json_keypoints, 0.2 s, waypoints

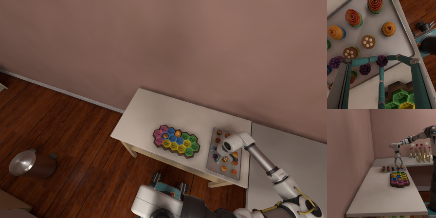R 418 -249 37, 0 0 -100, -50 87 0, 32, tips 0 -20 199, 21 12 199, -20 12 199. Base. Camera 61 14 1088, 48 19 -85, 35 -94 -1
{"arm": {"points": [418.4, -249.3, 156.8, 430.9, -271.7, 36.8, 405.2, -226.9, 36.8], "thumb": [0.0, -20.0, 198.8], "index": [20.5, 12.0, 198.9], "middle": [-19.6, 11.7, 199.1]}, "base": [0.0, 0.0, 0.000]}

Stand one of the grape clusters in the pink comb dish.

{"arm": {"points": [419.6, -225.8, 176.6, 428.6, -241.8, 56.6, 410.1, -209.7, 56.6], "thumb": [0.0, -16.0, 198.8], "index": [16.2, 9.2, 197.5], "middle": [-14.3, 8.2, 197.8]}, "base": [-0.1, 0.1, 0.000]}
